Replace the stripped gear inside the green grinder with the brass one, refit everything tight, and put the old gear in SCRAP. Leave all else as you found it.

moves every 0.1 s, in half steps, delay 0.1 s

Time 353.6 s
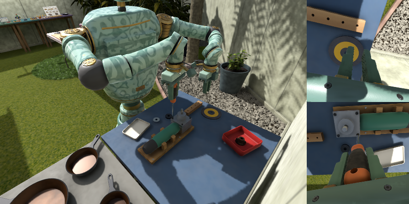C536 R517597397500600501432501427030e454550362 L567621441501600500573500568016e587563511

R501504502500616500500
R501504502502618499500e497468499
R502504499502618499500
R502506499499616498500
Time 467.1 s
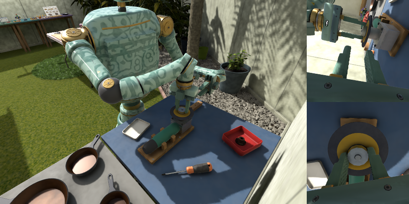C536 R528616397499600500585501447035e460572373 L554612427433500426500600501026e544613522

R500500500500568500500
R500500500500592500500
R500500500499604498500
R498500501498608501500
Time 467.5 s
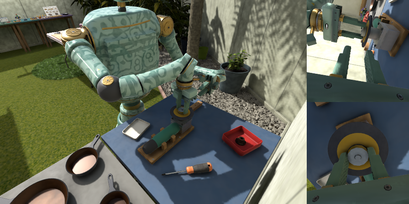C536 R528616397499600501550501414035e460568372 L554612427433500426500600501026e544613522

R498500501498606501500
R498500501498608501500
R498500501498608501500
R499500503498608501500
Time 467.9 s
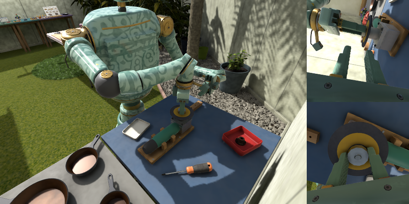C536 R528616396500600501470501405035e461563370 L554612427433500426500600501026e544613522

R499500503498608501500
R499500503498608501500
R499500503498606501500
R499500503501606502500
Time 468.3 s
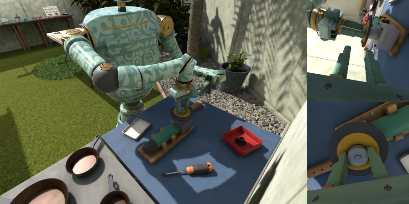C536 R528616396501600500409501458035e461557368 L554612427433500426500600501026e544613522

R499500503501606502500
R499500503501608502500
R499502503501606502500
R499502503501610502500
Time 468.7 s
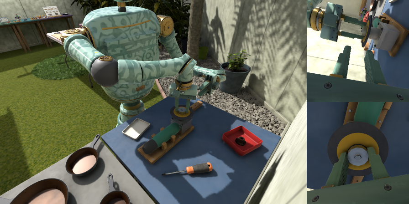C536 R528616396501600500407501537035e462551368 L554612427433500426500600501026e544613522

R499502503501608502500
R499502503501608502500
R499502503500606500500
R499502503500608500500
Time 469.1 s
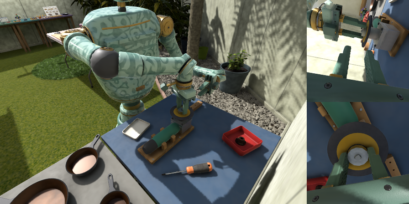C536 R528616396501600500465500593035e463544369 L554612427433500426500600501026e544613523

R499502503501608502500
R498502501501606502500
R498502501500608500500
R498502501498608501500
